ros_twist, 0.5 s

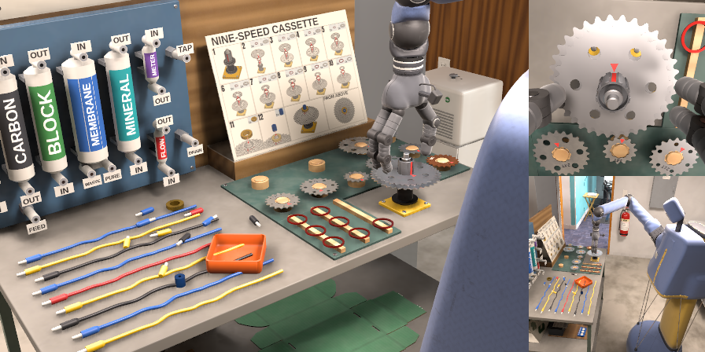R 581 -495 946, 0 0 -100, 24 97 0, 100, tips 0 -59 177, 15 63 179, -15 63 179. Camera -172 675 1521, 65 -64 -41, -72 -69 -5

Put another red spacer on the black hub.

twist: {linear: {x: 0.004, y: 0.004, z: 0.028}, angular: {x: 0.00, y: 0.00, z: 0.00}}
gripper: {position: 0.100}
thumb: {thumb_x: 0.000, thumb_y: 0.009, thumb_z: -0.001}
index: {index_x: 0.000, index_y: -0.011, index_z: -0.001}
middle: {middle_x: 0.000, middle_y: -0.009, middle_z: -0.002}
